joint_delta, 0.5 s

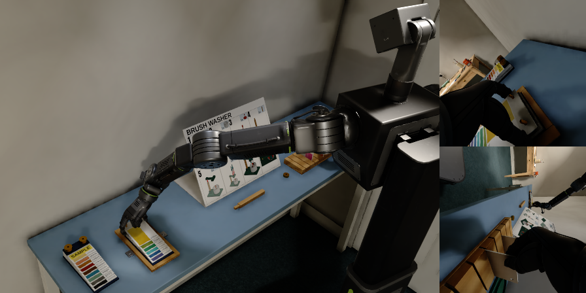R joints 24 58 -58 85 -50 32 31, 485 -250 77, 69 19 -70, -26 97 0, 0, tips 13 34 105, 19 45 105, 5 45 105, -8 34 48, -18 34 43. L joints 64 58 -120 52 -110 51 -57, 410 620 34, 1 -5 -100, 24 -97 5, 75, tips 13 4 104, 20 -84 105, 5 -83 106, -8 -36 47, -18 -35 43. Torso joints 862. Base. Camera -639 964 1157, 69 -43 -58, -48 -88 8

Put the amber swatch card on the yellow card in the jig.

R501498499499499499502500t501509497i499496498m500495498r500501499l500501500 L499499501498502499498502t500501500i500498500m500498500r500500500l500500500 B500500500
